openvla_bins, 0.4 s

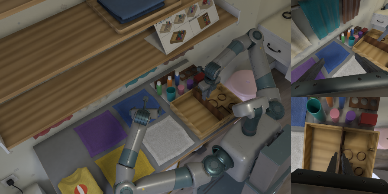R 365 0 1872, 2 56 83, 83 -46 30, 18. L 10 66 1696, 10 -13 99, 99 -1 -10, 128. Base. Camera 1588, -8 -62 -78

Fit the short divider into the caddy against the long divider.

108 107 131 141 131 172 36 128 128 128 128 128 128 255 128 128 128
